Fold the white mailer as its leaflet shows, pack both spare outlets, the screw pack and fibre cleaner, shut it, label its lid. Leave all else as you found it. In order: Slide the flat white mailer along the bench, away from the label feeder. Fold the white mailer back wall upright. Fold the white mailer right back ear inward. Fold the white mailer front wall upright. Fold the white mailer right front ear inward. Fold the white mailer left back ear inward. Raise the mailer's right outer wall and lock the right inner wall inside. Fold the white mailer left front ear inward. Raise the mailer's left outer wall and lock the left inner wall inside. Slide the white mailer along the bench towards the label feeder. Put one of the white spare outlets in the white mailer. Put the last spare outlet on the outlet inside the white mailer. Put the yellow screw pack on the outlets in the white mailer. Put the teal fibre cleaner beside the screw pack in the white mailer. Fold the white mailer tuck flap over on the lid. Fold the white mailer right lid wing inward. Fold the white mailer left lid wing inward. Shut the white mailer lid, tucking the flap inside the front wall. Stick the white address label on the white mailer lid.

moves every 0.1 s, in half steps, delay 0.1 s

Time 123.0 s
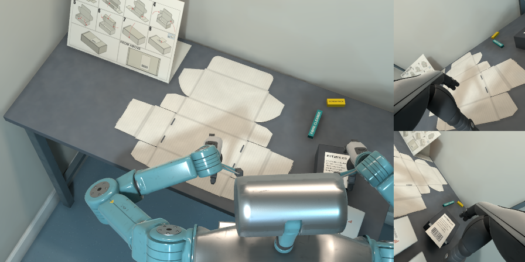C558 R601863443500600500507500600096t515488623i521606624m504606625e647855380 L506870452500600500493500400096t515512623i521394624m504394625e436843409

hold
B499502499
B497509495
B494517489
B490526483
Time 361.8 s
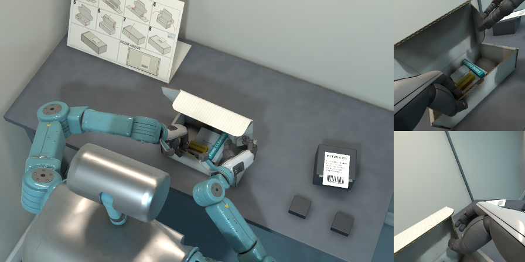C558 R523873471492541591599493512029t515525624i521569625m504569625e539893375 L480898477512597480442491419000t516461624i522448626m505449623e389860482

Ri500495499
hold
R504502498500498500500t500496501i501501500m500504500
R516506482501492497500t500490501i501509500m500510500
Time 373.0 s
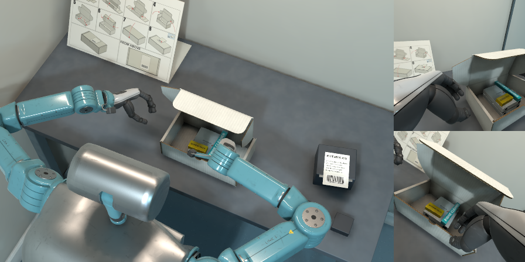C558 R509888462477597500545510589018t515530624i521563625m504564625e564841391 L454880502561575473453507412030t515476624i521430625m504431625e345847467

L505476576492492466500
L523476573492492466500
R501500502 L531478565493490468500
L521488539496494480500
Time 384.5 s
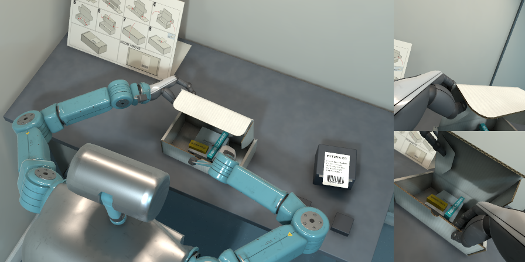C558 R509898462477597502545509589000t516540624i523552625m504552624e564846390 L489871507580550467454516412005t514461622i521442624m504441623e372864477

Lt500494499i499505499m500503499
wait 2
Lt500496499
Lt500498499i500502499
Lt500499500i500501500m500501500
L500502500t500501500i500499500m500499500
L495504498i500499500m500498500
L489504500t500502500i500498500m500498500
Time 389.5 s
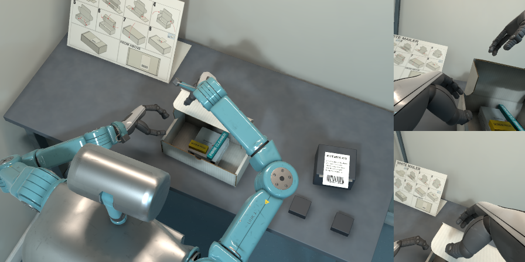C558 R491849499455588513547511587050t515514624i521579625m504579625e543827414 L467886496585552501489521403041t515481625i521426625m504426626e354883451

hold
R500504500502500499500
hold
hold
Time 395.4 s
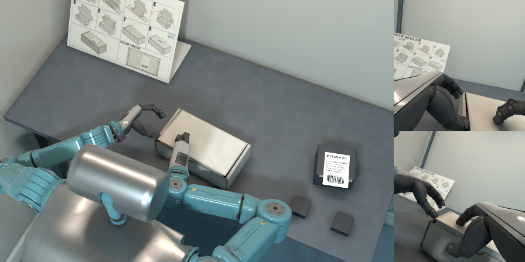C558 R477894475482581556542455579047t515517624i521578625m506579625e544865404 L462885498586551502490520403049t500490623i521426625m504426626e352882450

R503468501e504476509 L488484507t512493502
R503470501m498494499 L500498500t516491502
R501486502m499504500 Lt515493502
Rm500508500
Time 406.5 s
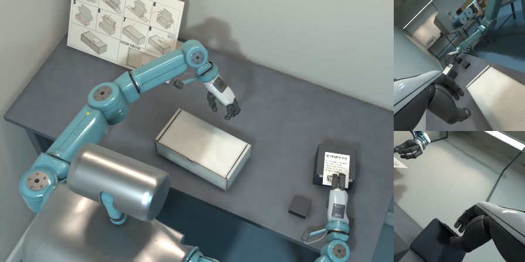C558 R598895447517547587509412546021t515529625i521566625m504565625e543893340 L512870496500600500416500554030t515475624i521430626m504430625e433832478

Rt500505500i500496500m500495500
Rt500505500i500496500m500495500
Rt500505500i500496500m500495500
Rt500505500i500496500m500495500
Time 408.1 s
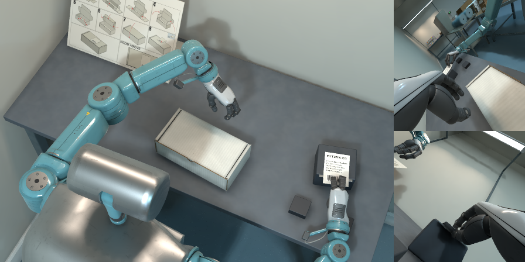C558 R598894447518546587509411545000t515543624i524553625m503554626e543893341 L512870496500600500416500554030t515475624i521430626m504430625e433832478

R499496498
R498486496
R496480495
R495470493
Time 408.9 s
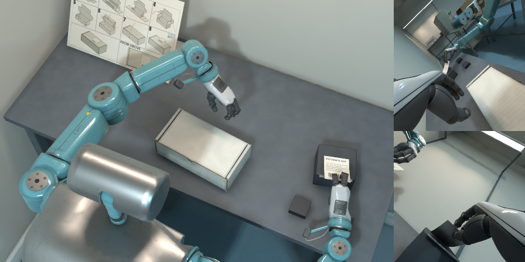C558 R597884445518547586509412546000t515544624i524553624m502553626e548887334 L512870496500600500416500554030t515475624i521430626m504430625e433832478

R495456493
R499484498
Rt504528486i495482491m503488493
hold
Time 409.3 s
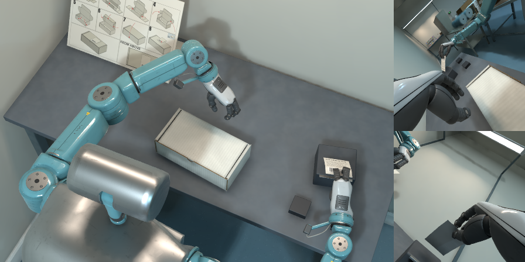C558 R596874444517547586509412546000t515544624i524553624m502553626e553881329 L512870496500600500416500554030t515475624i521430626m504430625e433832478

R495498502
R462486512500504500500
R425474524500510500500
R402478530500512500500
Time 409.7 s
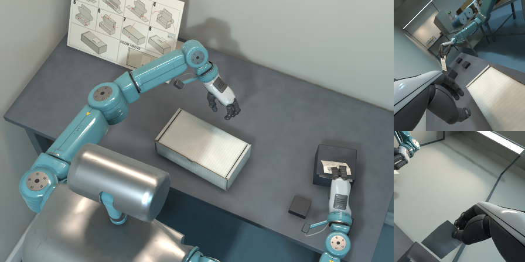C558 R595873444518547586509412546000t516544624i524552624m506553626e553880328 L512870496500600500416500554030t515475624i521430626m504430625e433832478

R394486531500512500500e524470500
R394494531500510500500e521482519
R394496531500510500500e512506536
R394498533500512500500e495534553
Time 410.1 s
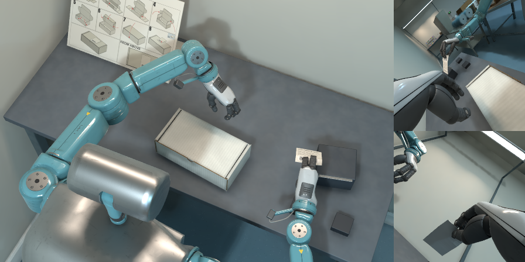C558 R571869451526547584514412545000t516544624i524552624m506553626e558874328 L512870496500600500416500554030t515475624i521430626m504430625e433832478

R394500533500512500500e476554565
R394500533500512500500e460566574
R394500533500512500500e446572581
R394502533500510500500e432570584
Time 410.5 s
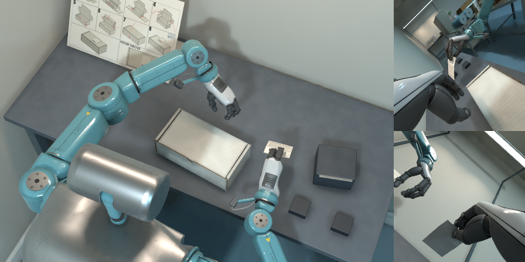C558 R549869458533547582518412543000t516544624i524552624m506553626e553884341 L512869496500600500416500554030t515475624i521430626m504430625e433832478

R394502533500510500500t504528486i495481491m499488494e419564584
R394502533500512500500e407556582
R394502533500512500500e401544578
R394506533500510500500e398534571
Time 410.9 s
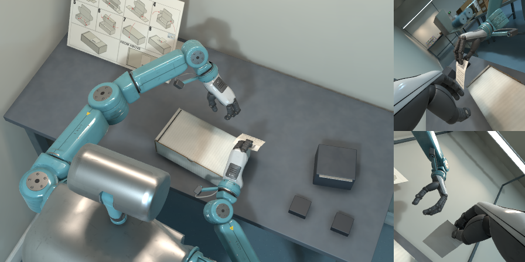C558 R526869465541547579521412542000t516544624i523553625m506553626e536898359 L512869496500600500416500554030t515475624i521430626m504430625e433832478

R394510533500510500500e397524565
R398520532500510500500e403514553
R410526529500510500500e415506540
R446520517e448502521
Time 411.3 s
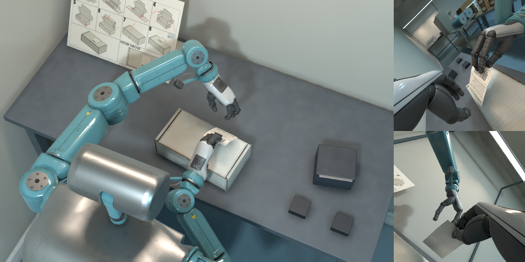C558 R507871471546547575524412540000t516544624i522553625m506553626e515904373 L512870496500600500416500554030t515475624i521430626m504430625e433832478

R481508506e484500507
hold
R502500499501500502500
hold
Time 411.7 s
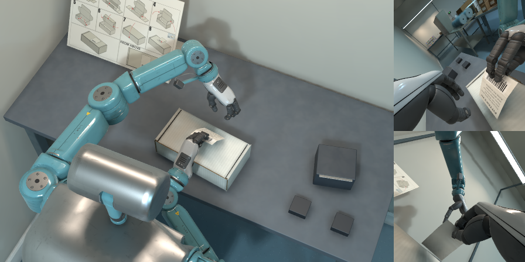C558 R497874474549547574526412539000t516544624i522553625m506553626e508904375 L512870496500600500416500554030t515475624i521430626m504430625e433832478

hold
R505510507
R510518513t505526487i498483491m499489494
R508518508t504525488
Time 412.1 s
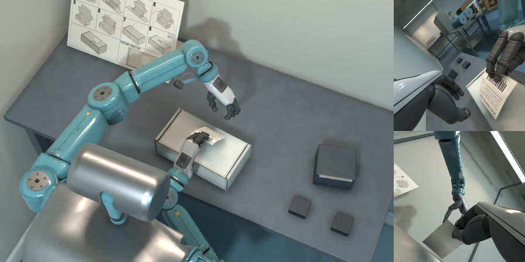C558 R498875474549547574526412539000t516544624i522553625m506553626e508904375 L512870496500600500416500554030t515475624i521430626m504430625e433832478

R502518499502498499500i499484492
R493522490505498496500t505524489i503485493m501491495
R491526484508500494500m501492495 L498506496
R488528483512500493500t503523489i501484492 L493536488
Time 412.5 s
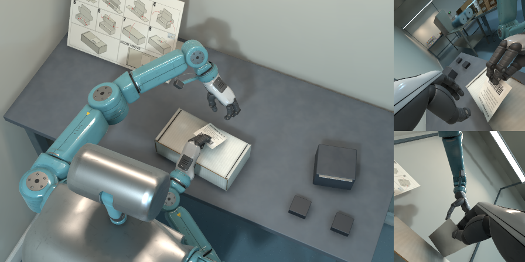C558 R498878475549546575525411538000t515544624i517554625m504551625e510904373 L512870496500600500416500554030t515475624i521430626m504430625e433832478

R489528485513500490500i497483491 L484570479500498500500
R493528490511500491500 L480586474e452552519
R494524492510500493500i502483492m501493496 L480582474e458544514
R498514495507500497500 L488558483
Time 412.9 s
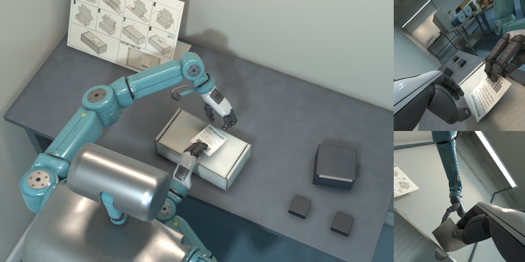C558 R496884472551535578519406530000t517544624i520554625m504551624e511905369 L509882492500600500415499553030t515475624i521430626m504430625e425840481

Rt500523489 L495534493
L500520500
R500500500t498518492i494487494m500493496 L500518500
Rt499506498i498496499m500497499
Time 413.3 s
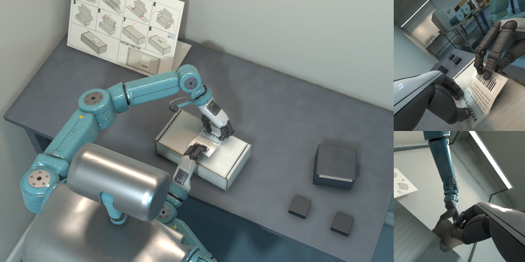C558 R496886471552532579518405526000t519543624i526552624m505553625e512905369 L508890490500600500415500553030t515476624i521431626m504430625e422844482

Rt501500500i501501500m500500499
Rt501499500i502502500m500501500
Rt501499500i501502500m500502500 L498514501
Rt500498500i501503500m500502500
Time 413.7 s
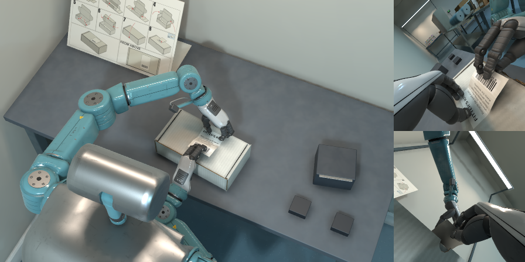C558 R496886471552532579518405526000t519541625i526554625m506554625e512905369 L508890490500600500415500553030t515476624i521431625m504431625e423845482

Rt499493500i500506500m500505500
Rt497490500i499506501m499505500 Lt500499501m500500501
Rt496490500i497504501m499504500
Rt495492500i496502501
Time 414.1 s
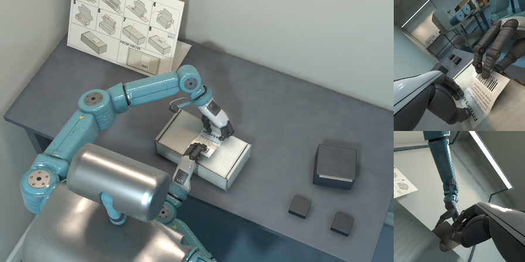C558 R496886471552532579518405526008t519536624i526559625m505559625e512905369 L508890490500600500415500553030t515476624i521431625m504431625e423845482

Rt495495499m499501500
Ri498500500
Rt496499499i499500500 Lt499500500
Rt497500500
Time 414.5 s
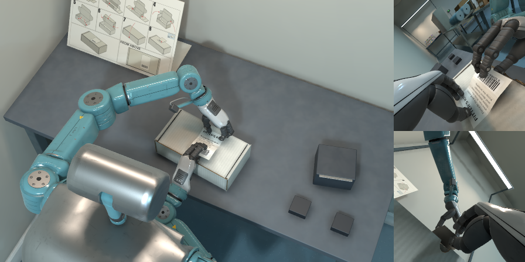C558 R496886471552532579518405526017t516529624i522561626m504561625e512905369 L508890490500600500415500553030t515475625i521431626m504431625e423845482

R502500499t497501500i499500500
R494498487t497502501 Lm499499501
R484496474t497503501 Lm499499500
R478492466t498505500 L499516503t498500499
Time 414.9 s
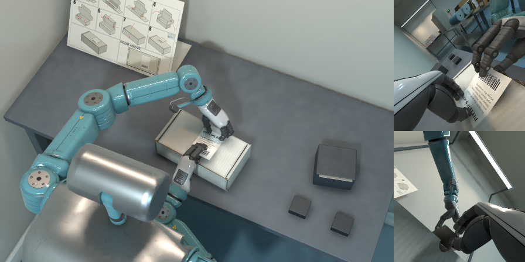C558 R495886470552532579518405526019t514527625i521561626m504561625e512905368 L508890489500600500415500553030t516475625i521431626m504431625e423845482

R483490462t499502499i500503500m500504500
R519482454t501495499i500509500m500509500e528500464 Li500499500
R560476443t501488499i500512500m500513500e560494448 Lt499501500
R585472439t502486499e578486438 Lm501499501
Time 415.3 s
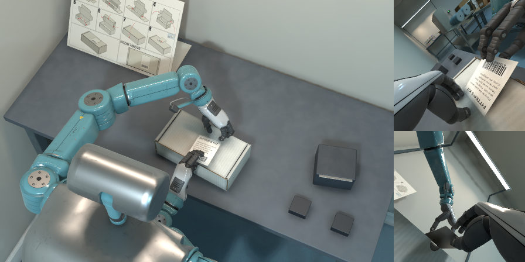C558 R494883462552532579518405527021t512529624i521565626m504565625e513906362 L508891489501600500415501553029t515475624i521431625m503431625e423845482

R583474444t502489499m500505500 Lt499502501
R551484467
R517494488 Li500498500
Rt501499500 Li500499500
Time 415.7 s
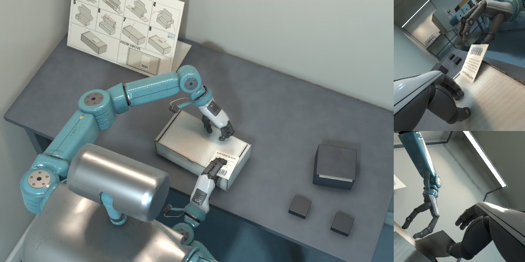C558 R509878451552532580518405527043t514516623i521574626m504574625e527903351 L508891489500600500415500553029t516475624i521431625m504431625e423845482

Rt501501501
Rt501502501 Lt498503500i500501500
Rt500503501
R502502504t500503500
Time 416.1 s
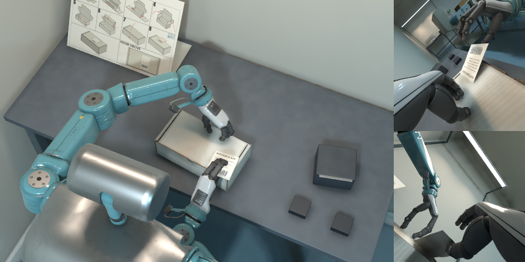C558 R510878451552532579518405526044t515515624i521574626m504574625e527903351 L508891489500600500415500553029t516475624i521430625m504431625e423845482

Rt500503500 Lt498503501
Rt500503500 Lt497503501
Lm500498502
Rt500502500
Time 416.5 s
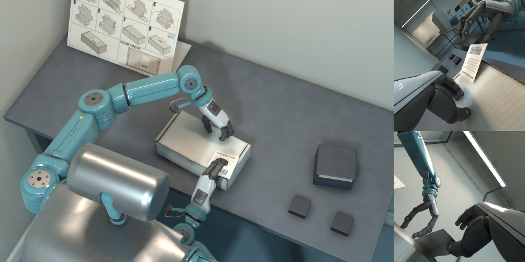C558 R510878451552532579518405526041t516518624i521574626m504574625e527903351 L508891489500600500415500553029t516475624i521431625m504431625e423845482

Lt497504501
hold
Rt499501500i500498500m500498500 Lm500497501
R501504502498498501500m500499500 L497506503
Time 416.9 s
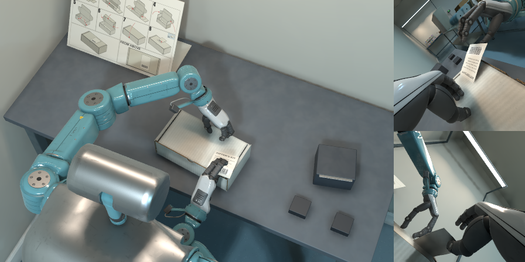C558 R510878451552532579518405526039t516520624i521574626m504574625e527903351 L508890489500600500415500553029t515475625i521431625m504432625e423845482

R501506502498494501500t500506499i500495499m500498499 L497494503
R502506499496492502500t501514498i500490498m500496499 L501476506m500497501
R501504497496492502500t502521495i500486496m500493498 L507458510t501500499m500499500
R499506498496490502500t502519494i500488496 L510450513t502498499m500501499
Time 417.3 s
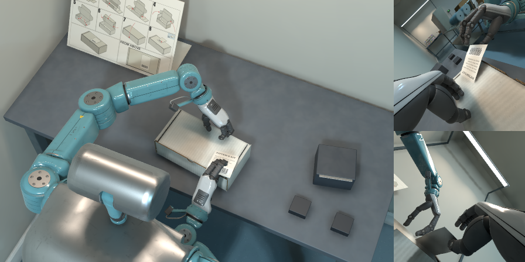C558 R510879451549533581517406528029t516526623i521568625m504572625e528902350 L508889490500600500415500553033t513478625i521431625m504429626e423844482

R500506500496490502500t501516494i499491497m500495498 L511450515m500502499
R502506499496492502500t500505498i500498499m500498499 L510450518
R501506497496492502500t500505498i500497499m500498499 L509452516
R501508497495492502500i500496499 L507466512
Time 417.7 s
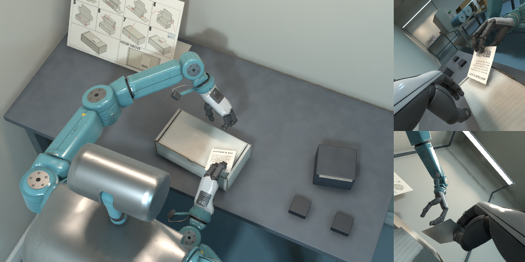C558 R510880451543536583517407532001t517545618i520557621m504565623e532901348 L510878493500600500415500553031t515477624i521431625m504430625e427838481

R499506498495490502500t501510496i499489497m501492499 L504486505t500499500
R499506498496490502500t501510497
R502506499496492502500t501511496i500489496m500492499
R502506499496492502500t502513495i500487495m500494499
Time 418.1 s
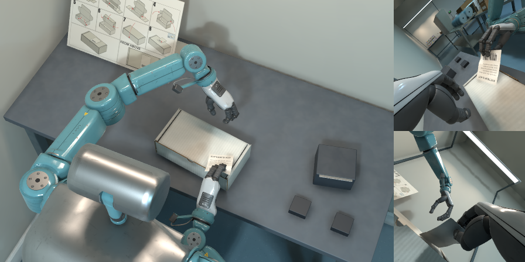C558 R509882450537540584516408536000t517546618i520555622m505560622e535899346 L511873495500600500415500553030t515476624i521431625m504430625e430835480

R499506498496492502500t502514494i500486495
R499504498496494502500i499485495m500495499
Rt502515493i499485494m500494498
Rt502516493i499484493
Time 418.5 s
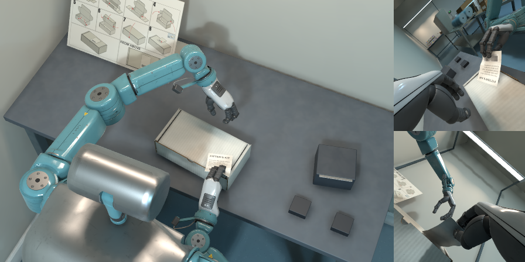C558 R509883450532542585515409540000t517546619i521554623m504558623e538897344 L511873495500600500415500553030t515476624i521431625m504430625e430835480

Rt502517492m500494498 L500500500
Rt502518492i497484493
Rm500493498
Rt499509497i493490496m501496499
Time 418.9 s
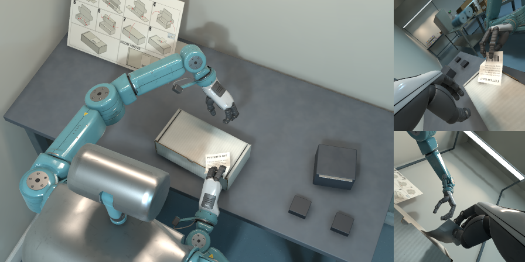C558 R509883450532543585515410540000t518547620i527552623m504556623e538897344 L511873495500600500415500553030t515476624i521431625m504430625e430835480

Rt501506497m500500501
Rt502507497i495491496m500497499
Ri497489496m500496499
hold
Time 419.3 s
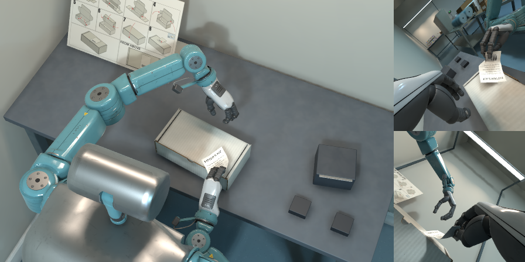C558 R509883450532543585515410540000t515550619i522553624m504554623e538897344 L511873495500600500415500553030t515476624i521431625m504430625e430835480

R499500498t503509497i498488495
Rt503510496i498487494
Rt503511495
Rm501496498
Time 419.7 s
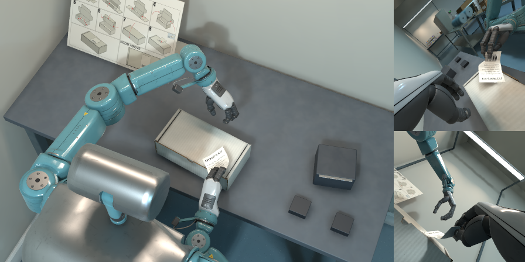C558 R509883450532543585515410540000t514549620i522553625m504553624e538897344 L511873495500600500415500553030t515476624i521431625m504430625e430835480

Rt504512494i499486493
R499496503500502500500i499485493
R490486513500508500500t504513494
R482480528500516500500t503514493m501494497
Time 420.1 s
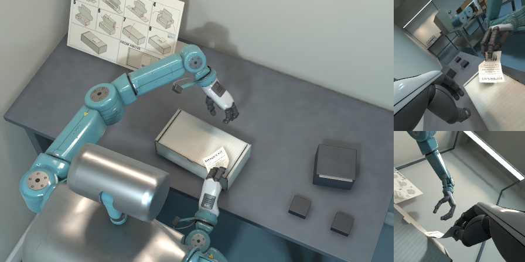C558 R509883450532543585515410540000t515549620i524552624m504553624e538897344 L511873495500600500415500553030t515476624i521431625m504430625e430835480

R474488540500526500500e428536569
R469496549500530500500
R465500550500532500500t503515492i494486493
R465500550500534500500t503517492i494485493m500493497
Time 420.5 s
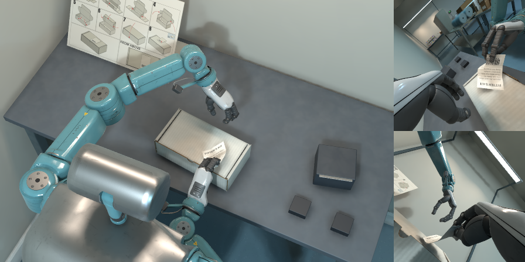C558 R505880458546542578521409537000t516550620i526551624m505553624e523904357 L511873495500600500415500553030t515476624i521431625m504430625e430835480

R465500550500534500500t503517491
R467502549500530500500i497482491e421490574
R472510541500522500500m501492496e454484564
R480518529500514500500t503511495i499487495m501495498e481484547
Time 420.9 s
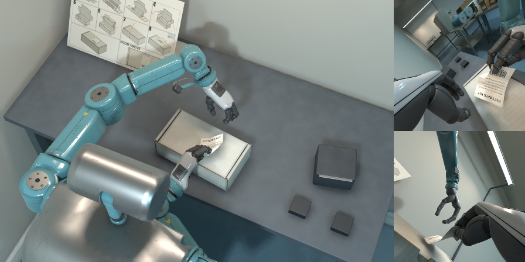C558 R498880468563542565529409530000t514550620i521554625m504553624e504905373 L511873495500600500415500553030t515476624i521431625m504430625e430835480

Rt501503499i500497499m500499500e495492524
Rt500499500i501500500m500501500
Rt500498500i500501500m500502500
hold
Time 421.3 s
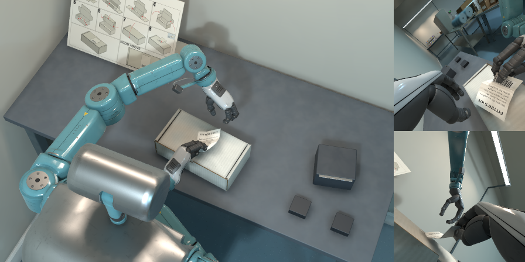C558 R496883471568542561531409528000t514550620i521555626m503553624e501903380 L511873495500600500415500553030t515476624i521431625m504430625e430835480

R500502500
hold
Ri499498499
Rt499497501m500503501
